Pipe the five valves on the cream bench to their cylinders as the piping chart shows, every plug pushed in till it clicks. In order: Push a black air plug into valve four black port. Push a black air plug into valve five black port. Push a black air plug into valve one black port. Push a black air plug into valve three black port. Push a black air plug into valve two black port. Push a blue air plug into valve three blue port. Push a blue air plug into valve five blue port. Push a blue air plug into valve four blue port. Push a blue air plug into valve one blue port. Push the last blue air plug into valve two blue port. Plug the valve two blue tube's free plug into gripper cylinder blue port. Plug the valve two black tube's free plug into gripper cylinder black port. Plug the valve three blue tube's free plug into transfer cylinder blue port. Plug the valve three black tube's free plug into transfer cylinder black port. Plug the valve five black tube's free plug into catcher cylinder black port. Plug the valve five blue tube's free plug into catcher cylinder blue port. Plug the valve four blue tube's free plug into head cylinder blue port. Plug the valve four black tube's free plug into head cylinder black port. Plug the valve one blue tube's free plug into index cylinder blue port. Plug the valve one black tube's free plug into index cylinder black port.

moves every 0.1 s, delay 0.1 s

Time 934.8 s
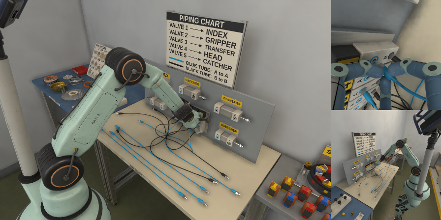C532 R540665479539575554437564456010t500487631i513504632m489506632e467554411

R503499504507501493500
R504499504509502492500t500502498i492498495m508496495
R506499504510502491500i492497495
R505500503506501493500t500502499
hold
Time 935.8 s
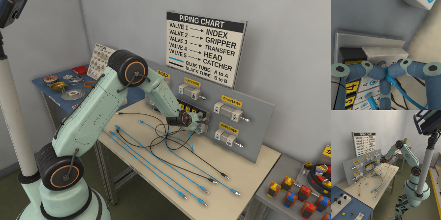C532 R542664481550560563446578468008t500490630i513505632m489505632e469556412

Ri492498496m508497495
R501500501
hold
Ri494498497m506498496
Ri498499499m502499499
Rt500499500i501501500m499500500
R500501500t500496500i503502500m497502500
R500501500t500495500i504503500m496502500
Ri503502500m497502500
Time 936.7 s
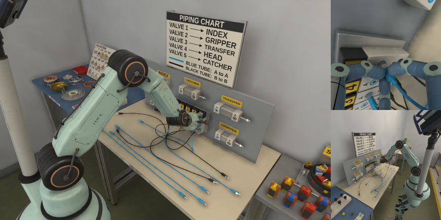C532 R542664481550560563446578468011t500489630i514505632m487505632e469556412

Rt500498501i501501500m497502500
Rt500498502i500501501m499502500
Rt500497502i500502501
R499500500502500497500
R498501499505500494500t500498501m500501500
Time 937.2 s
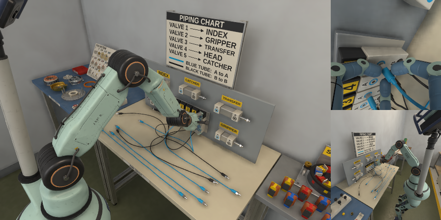C532 R542664481550559563446578469019t500484631i516508632m484508632e469556412

R496503496509501490500
R494503494512501487500
R493504493512501486500
R493504493511501486500t500505501i495498500m504498500
R496503495508501491500
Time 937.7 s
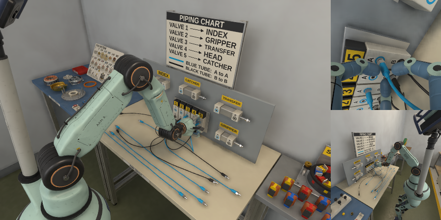C532 R540665479561536571464592484020t500482632i516509633m484509632e472561414

R499501499i495498500m504498500
R501500501501500499500t500505500i495497500m504497500
Rt500499500i496497500m504497500
R501501502i495497500m504497500
R502501503i495497500m504498500
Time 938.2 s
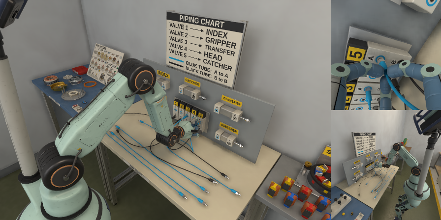C532 R540665478563529572469594489007t500487633i509505633m490505633e475565416

R504500505t500504498i496498497m504498497
R507499507t500506497i495497495m505498497
R510499509
R510500510
R509501509
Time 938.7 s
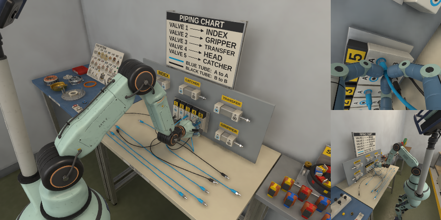C532 R541665480563529572469594489007t500487632i509506633m491506631e475565417

R508501508
R505501504
R501501501
R501501500
hold
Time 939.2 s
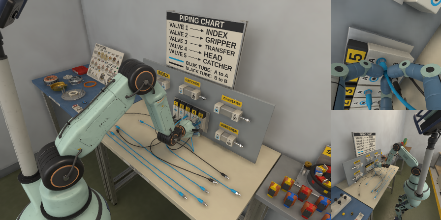C532 R541665480563529572469594489007t500487632i509506633m491506631e475565417

hold
R501500500i494497496m504497498
R500501499t500502498i498499497m501499499
R499501499t500497499i503502498m496502500
R498499497t500494500i508504499m492504501
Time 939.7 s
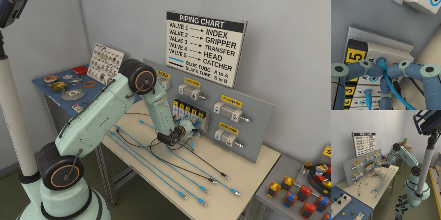C532 R541665479563529572469594489007t500487633i509505633m491505631e475565417

R496492495500500502500t500493501i508505501m492505502
R494485493500501505500m494503501
R493483486501502510500t500498500
R492487478501503515500
R493492474500504517500
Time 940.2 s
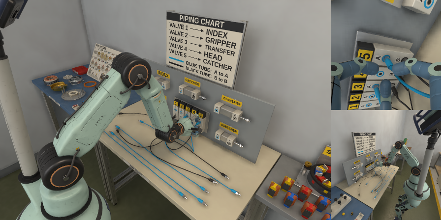C532 R538659474561535571459591491024t500480633i517510633m483510633e471558413

R494497473499506518500
R496501472499507518500
R497503472498508517500
R498505472497508516500
R498506472497509515500
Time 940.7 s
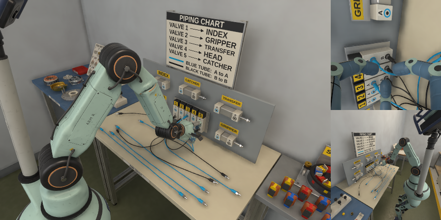C532 R535659459555555563431573497024t500480633i517510633m482510633e465548403

R498507471496510515500
R498506471496511514500
R498506472495512513500
R497506472495513513500
R497506471494514512500
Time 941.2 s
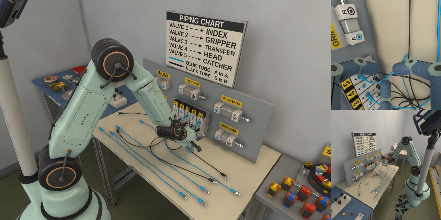C532 R534664443550573548415553508024t500480633i517510633m482510633e461543397

R498505471493514510500
R497505471493514510500
R497505471493515509500
R497504470492516507500
R496504471492516506500
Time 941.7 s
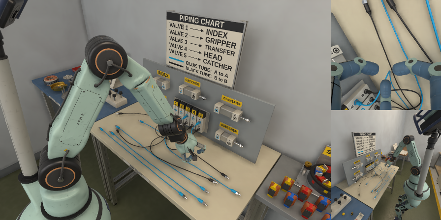C532 R532666426545585525412539527024t500480633i517510633m482510633e458541394

R495504471491516505500
R496504471491515504500
R496504471491516502500
R496504471490516501500
R496505471489516500500
